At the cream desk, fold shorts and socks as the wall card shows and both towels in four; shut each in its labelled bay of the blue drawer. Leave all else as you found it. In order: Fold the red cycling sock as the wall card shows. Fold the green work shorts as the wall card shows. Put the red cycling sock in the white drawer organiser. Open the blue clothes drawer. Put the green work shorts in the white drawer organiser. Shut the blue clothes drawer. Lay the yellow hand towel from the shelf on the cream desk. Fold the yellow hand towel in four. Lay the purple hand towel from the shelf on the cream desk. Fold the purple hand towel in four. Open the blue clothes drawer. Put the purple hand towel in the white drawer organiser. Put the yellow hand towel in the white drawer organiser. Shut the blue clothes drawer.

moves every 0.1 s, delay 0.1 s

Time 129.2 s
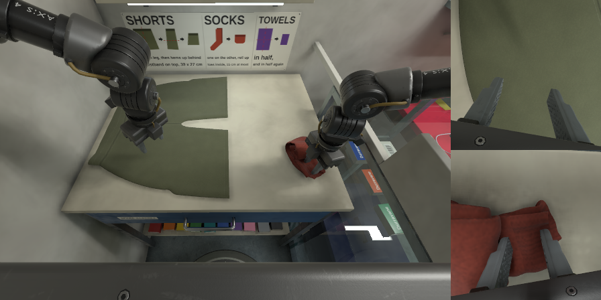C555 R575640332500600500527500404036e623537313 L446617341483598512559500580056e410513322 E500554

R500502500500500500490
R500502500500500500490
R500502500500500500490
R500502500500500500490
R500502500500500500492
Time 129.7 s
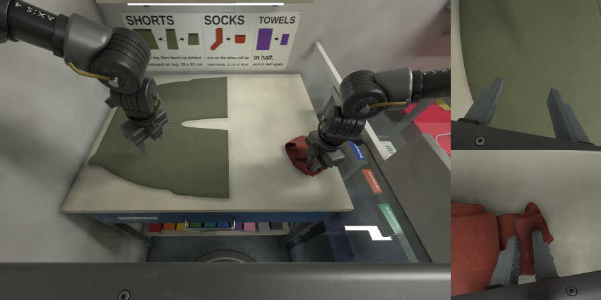C555 R575640332500600500527500404012e623538313 L446617341483598512559500580056e410513322 E500554

R500503500500500500494
R501503500500499500495
hold
R501502499500500500500
hold
R500503500
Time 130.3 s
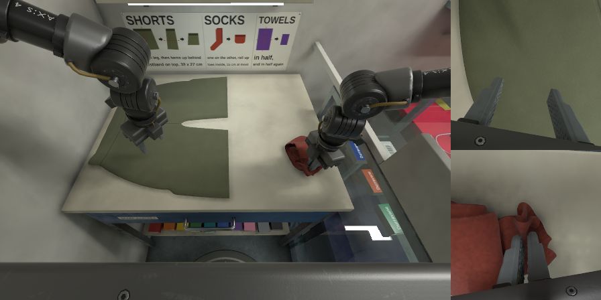C555 R575640332500600500527500404006e623537312 L446617341483598512559500580056e410513322 E500554

hold
hold
hold
R501502500
hold
hold
R500503499
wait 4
R500502499
hold
hold
R500496500498500499500
R500491500495500499500
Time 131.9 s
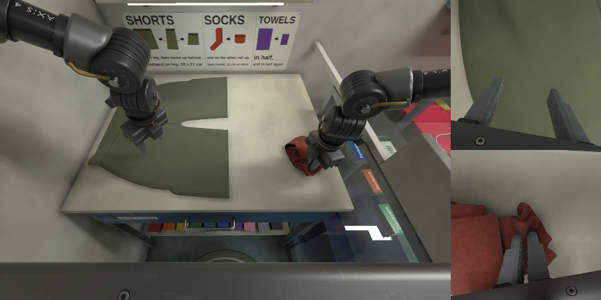C555 R575639332500600500527500404006e623537313 L446617341483598512559500580056e410513322 E500554

R499487501494499499500
R499486502493500499500
R498486503492501498500
R497488505490502497500
R498490507490503497500
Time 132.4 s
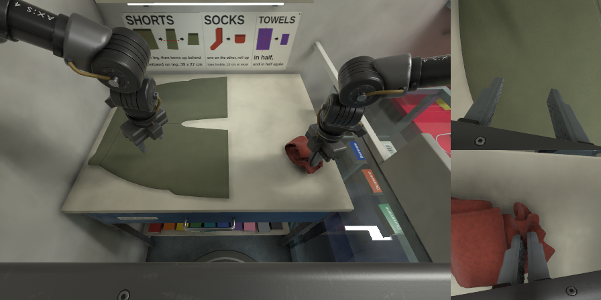C555 R575633332503599488526488404006e618533315 L446617341483598512559500580056e410513322 E500554

R498490508489503497500
R498491508489503497500
R497492509489504497500
R496495510490504497500
R496496510490503498500
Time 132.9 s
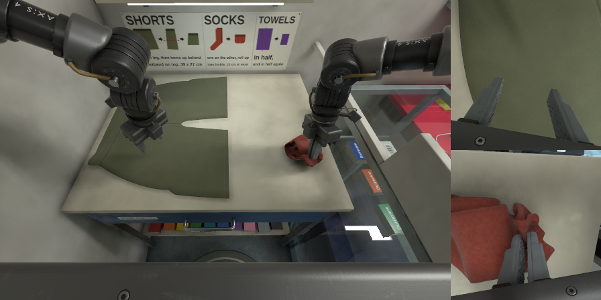C555 R574629337506595470519469407006e607532321 L446617341483598512559500580056e410513322 E500554

R497498510490503498500
R497499510490503498500e467500512
R497499510490503498500e462499512
R497498510491503498500e462501511
R498499507
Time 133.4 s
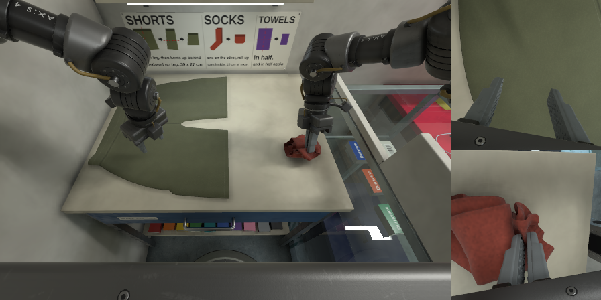C555 R572628342507587452513452413006e590533327 L446617341483598512559500580056e410513322 E500554

R499500503498501499500
hold
hold
hold
hold
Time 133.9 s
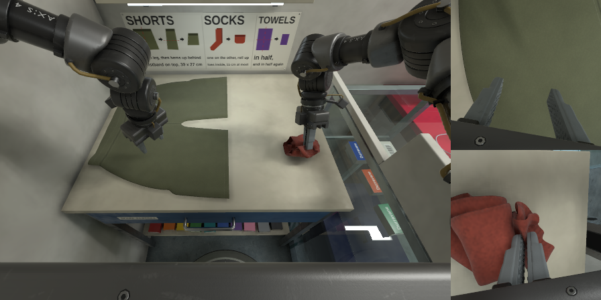C555 R572628343507587450512450414006e588533328 L446617341483598512559500580056e410513322 E500554

hold
hold
hold
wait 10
R500499504501501500500
R499498509502501501500
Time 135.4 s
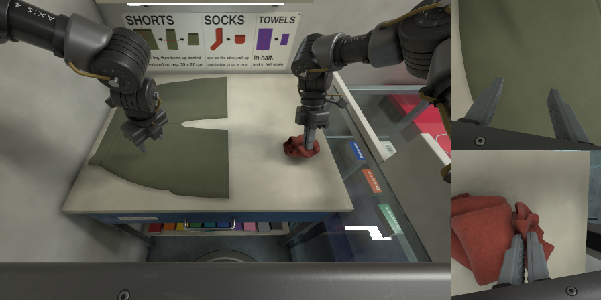C555 R572628343507587451511450414006e588533328 L446617341483598512559500580056e410513322 E500554

R498498513502502501500
R498499513502502501500
R498500512503502500500
R499500512503502500500
R499500512503501500500
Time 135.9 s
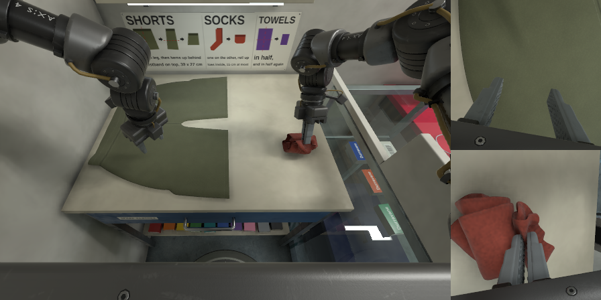C555 R571627350504589455509455411006e585534329 L446617341483598512559500580056e410513322 E500554

R499501512503500500500
R498502512503500500500
R498503511503500500500
R498504511504500501500
R499504511504500501500
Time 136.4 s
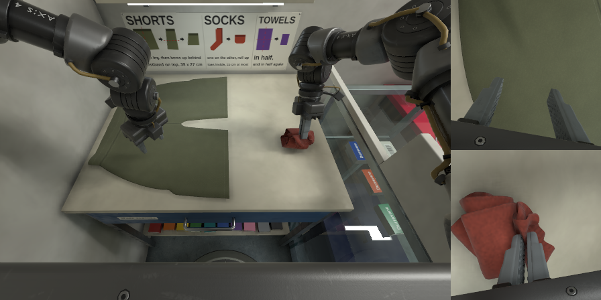C555 R570629356504592460510460409006e583535329 L446617341483598512559500580056e410513322 E500554

R499505511504501501500
R499505511504500500500
R498506511504500500500
R498505510503500500500
R499504506
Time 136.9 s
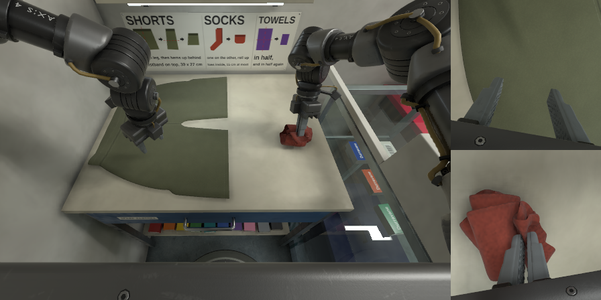C555 R570631361503594465509465407006e582537330 L446617341483598512559500580056e410513322 E500554

R500502502501500500500
hold
hold
hold
hold
R500502502
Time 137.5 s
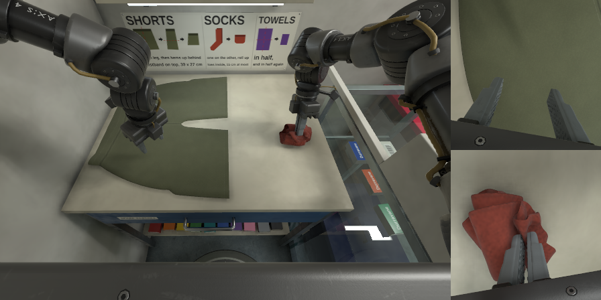C555 R570631362503594466509465407006e582538330 L446617341483598512559500580056e410513322 E500554

R500504503
R500506504
R499506503
R499504502
hold
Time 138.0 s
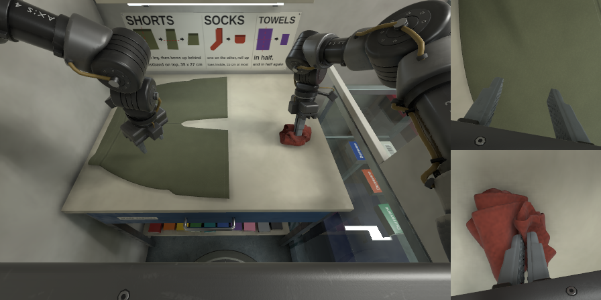C555 R569634363503594465509465407006e579540330 L446617341483598512559500580056e410513322 E500554

hold
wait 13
R500500501500500500534
R500499505
R499498509501500500500
R498496512505500500500
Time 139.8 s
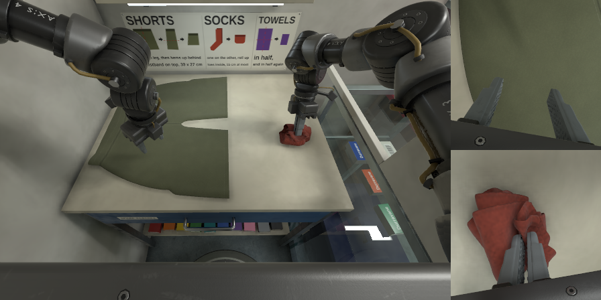C555 R570633364503594466509465407015e577541331 L446617341483598512559500580056e410513322 E500554

R498494513508500501500
R499492515510500501500
R498491517511500502500
R497489518511500501500
R497486517510501501500
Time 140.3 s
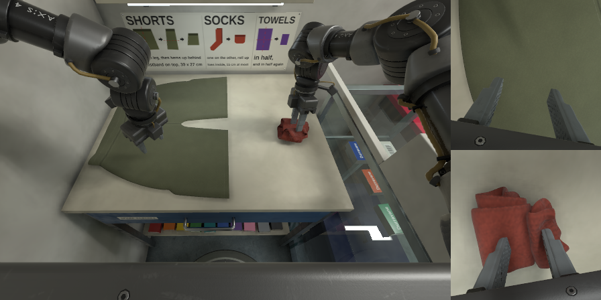C555 R569629372502598481510481402040e584536329 L446617341483598512559500580056e410513322 E500554

R498482514510502501500
R498478510510504501500
R493477505509508501500
R486478499506511500500
R480481494505512500500
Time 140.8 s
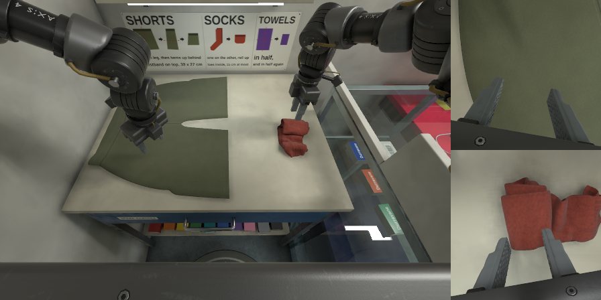C555 R566620377500600495502495400040e591529326 L446617341483598512559500580056e410513322 E500554

R478483492504512500500
R485490494503508500500
hold
R500500500
hold
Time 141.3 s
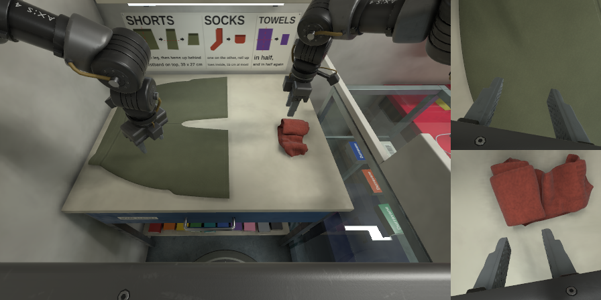C555 R559615374500600501489501401040e592526325 L446617341483598512559500580056e410513322 E500554

hold
R507506503497499501510
R514513506495498501500
R518517509493498501500
R518518510493498500500
